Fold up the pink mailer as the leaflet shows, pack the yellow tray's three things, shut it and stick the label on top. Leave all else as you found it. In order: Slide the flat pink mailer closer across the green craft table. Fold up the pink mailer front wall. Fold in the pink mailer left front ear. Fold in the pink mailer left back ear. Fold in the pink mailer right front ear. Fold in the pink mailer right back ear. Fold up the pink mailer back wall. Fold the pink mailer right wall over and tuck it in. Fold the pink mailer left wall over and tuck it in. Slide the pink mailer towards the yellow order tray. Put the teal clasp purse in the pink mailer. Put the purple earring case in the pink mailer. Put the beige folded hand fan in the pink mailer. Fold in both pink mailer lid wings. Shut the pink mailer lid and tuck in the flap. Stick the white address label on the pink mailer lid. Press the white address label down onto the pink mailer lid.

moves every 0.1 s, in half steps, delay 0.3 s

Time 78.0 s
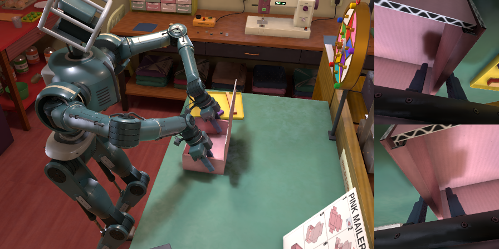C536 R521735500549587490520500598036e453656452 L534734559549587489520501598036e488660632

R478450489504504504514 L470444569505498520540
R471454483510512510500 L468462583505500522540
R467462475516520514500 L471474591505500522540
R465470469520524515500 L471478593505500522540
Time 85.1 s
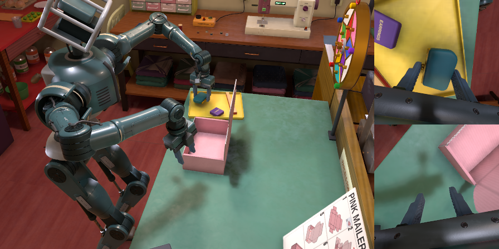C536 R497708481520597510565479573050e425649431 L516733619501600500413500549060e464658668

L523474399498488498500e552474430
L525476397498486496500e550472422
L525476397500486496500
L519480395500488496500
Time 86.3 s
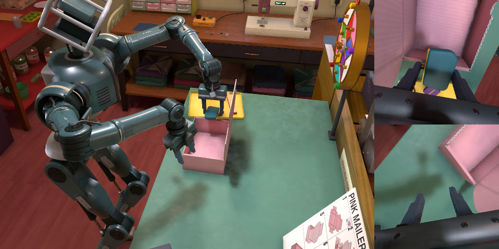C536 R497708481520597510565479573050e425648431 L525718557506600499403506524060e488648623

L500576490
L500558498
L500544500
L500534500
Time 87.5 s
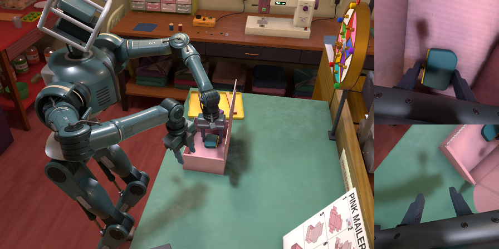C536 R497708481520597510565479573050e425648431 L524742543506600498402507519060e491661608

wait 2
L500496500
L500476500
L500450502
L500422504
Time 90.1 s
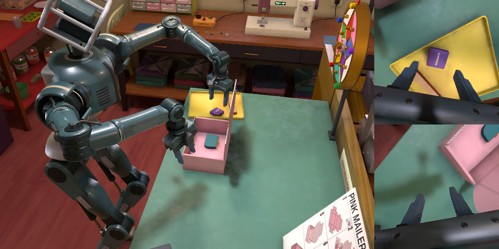C536 R497708481520597510565479573050e425649431 L534727597500600500427500568071e481656647

L496568500
L498552500500500500497
L500532500
L500520500500500498497
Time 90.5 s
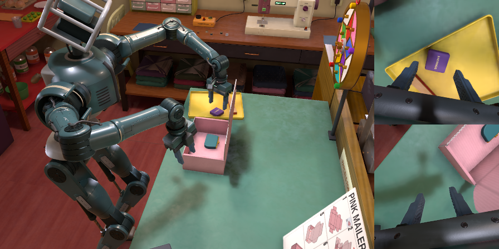C536 R497708481520597510565479573050e425649431 L533736597500600500427499568071e482661646

hold
L500502500500500500497
hold
L500500500500500500497
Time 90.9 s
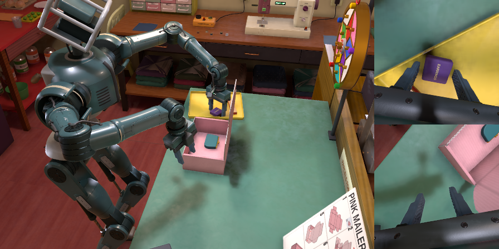C536 R497708481520597510565479573050e425649431 L533743597500600500427500568066e482663646

hold
L500500500500500500497
hold
L500500500500500500497
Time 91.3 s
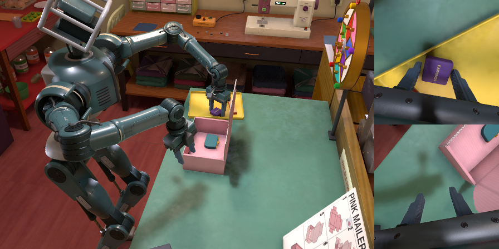C536 R497708481520597510565479573050e425649431 L533743597500600500427500568060e482663646

hold
L500500500500500500497
hold
L500498500500500500497
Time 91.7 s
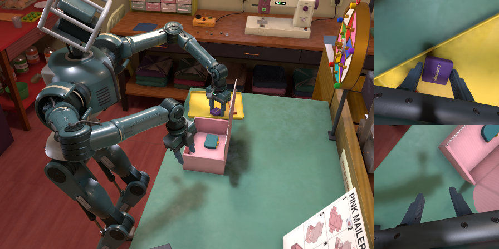C536 R497708481520597510565479573050e425649431 L533743597500600500427500568054e482663646

hold
L500500500500500500497
L500486500
L500460500
L496430498498496500500
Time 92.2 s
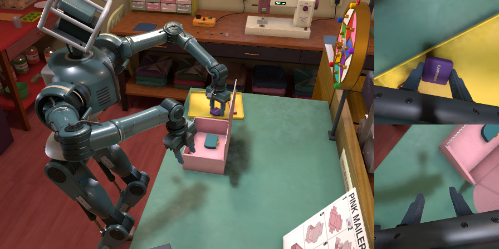C536 R497708481520597510565479573050e425649431 L533742597500600500427500568049e482663646

L486410496498490500500e484456514
L473408483500486498500
L461422461500482498500
L464448433500480498500
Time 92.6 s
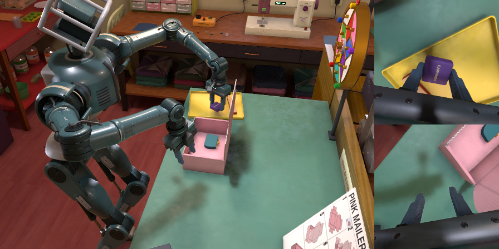C536 R497708481520597510565479573050e425649431 L532732597500600500425500567049e481660647

L475474409498480498500
L485494396498482498500
L491502392498482498500e530486421
L493502392498480498500
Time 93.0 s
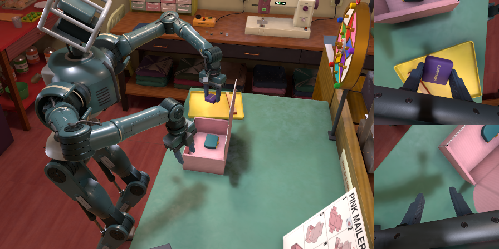C536 R497708481520597510565479573050e425649431 L525717583502600499416502555049e481650644

L491500392498480496500
L491502392500480496500
L493500394498482496500
L491500392498482498500
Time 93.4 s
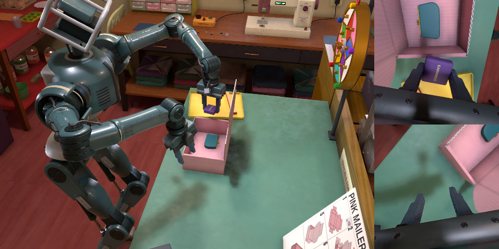C536 R497708481520597510565479573050e425649431 L523717560504600499409504542049e487648626

L491500394498480498500
L491506394498482496500e495506400
L491516396498484496500
L493542416498488498500
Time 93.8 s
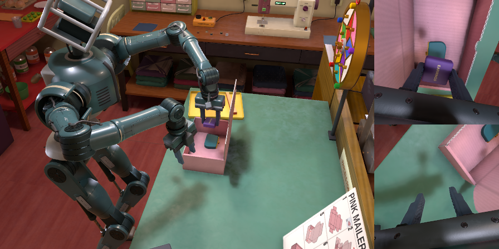C536 R497708481520597510565479573050e425649431 L521717540505600499405505530049e489649611

L494572442
L499584472
L500572492
L500556500
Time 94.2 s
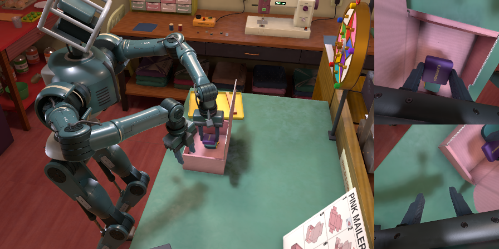C536 R497708481520597510565479573050e425648431 L519724520506600499402506519049e487653590

L500544500
L500534500
L500520500
L500508500
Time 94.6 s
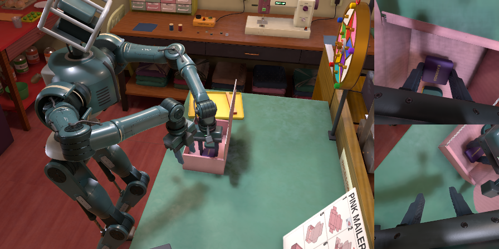C536 R497708481520597510565479573050e425648431 L519739518506600499402506519049e487662585

L500502500
hold
hold
L500500500500500500511
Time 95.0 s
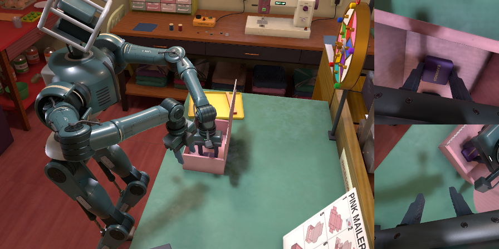C536 R497708481520597510565479573050e425649431 L519742517506600499402507519049e487665584

hold
hold
hold
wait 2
L502496500
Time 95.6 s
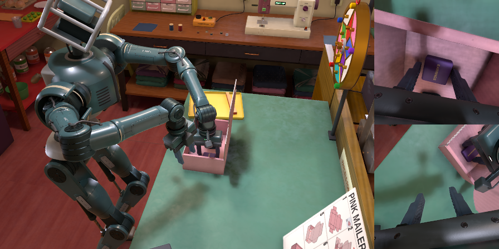C536 R497708481520597510565479573050e425649431 L519742517506600499402507519060e487665584

L502474500
L500446502
L500418504
L500406514
L505416540
L508438570e506450570
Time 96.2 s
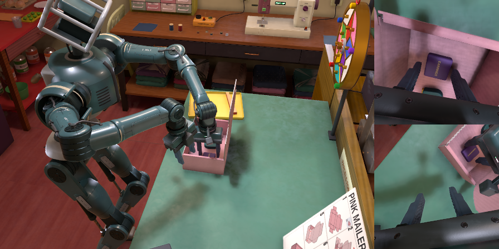C536 R497708481520597510565479573050e425649431 L519737517507600499402507519060e487662585

L511466592500496502500e507462586
L513490602500492502500
L513500606500490502500
L513500608502490504485
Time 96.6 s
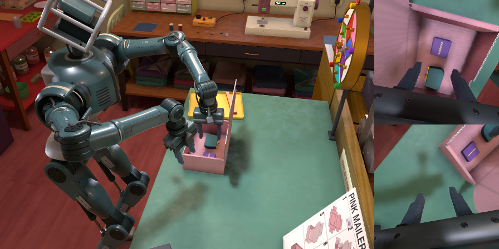C536 R497708481520597510565479573050e425649431 L520719526507600498402507520060e488651595

L511500608502490504500
L511500606500490502500
L515500606500490502500
L519502603502490504500e480500571
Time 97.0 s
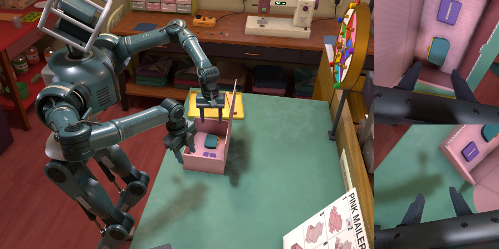C536 R497708481520597510565479573050e425649431 L523718548506600499401506513056e488648615

L527508601502490504500e480502561
L535512599500490502500
L543514595500492502500
L549518593502492502500
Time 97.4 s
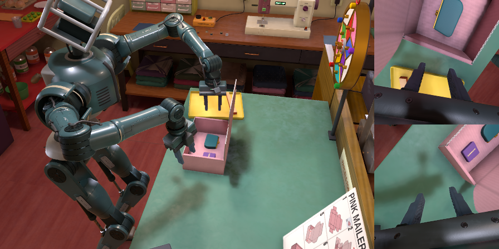C536 R497708481520597510565479573050e425649431 L527718574504600499400504505045e483648637

L553520590502490502500
L555520588500490502500
L555520588500490502500
L553520584500490502500
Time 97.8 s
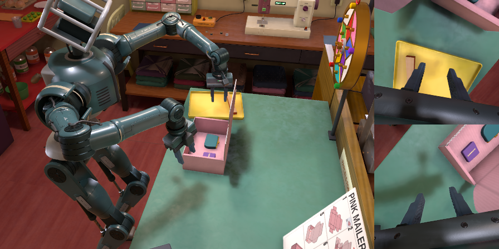C536 R497708481520597510565479573050e425649431 L535721592502600500400502499045e481651644

L542516569502490502500
L530512551502492500500
L517506526
L506502508500498500500
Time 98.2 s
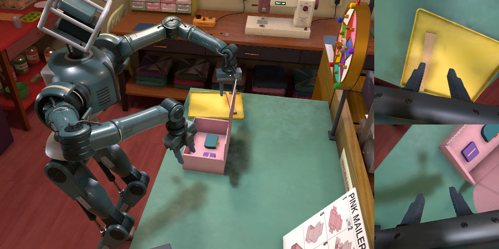C536 R497708481520597510565479573050e425649431 L547725611500600499400500491045e481657646

hold
hold
hold
L500504500500502500500
